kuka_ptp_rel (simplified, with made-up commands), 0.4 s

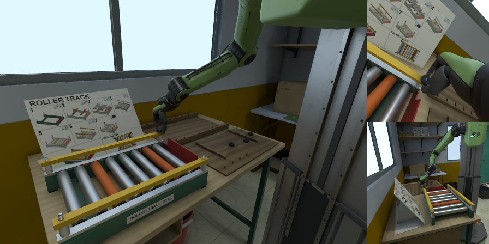R joints -34 48 103 -60 92, 277 -482 126, 0 -1 -100, 48 -88 1, 20, tips 15 22 124, 15 71 125, 6 43 74, -10 40 66. Torso joints 921. Base. Camera 336 304 445, -19 -92 -34, -98 19 4

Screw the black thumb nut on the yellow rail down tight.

PTP_REL {A1 0.00, A2 0.01, A3 -0.06, A4 0.06, A5 0.01}
GRIP(0.0)
SET_thumb({thumb_x 0.9, thumb_y 9.7, thumb_z -2.0})
SET_index({index_x 1.0, index_y -9.4, index_z -1.9})
SET_middle({middle_x 0.1, middle_y -0.2, middle_z -1.3})
SET_ring({ring_x 0.0, ring_y 0.0, ring_z -1.1})
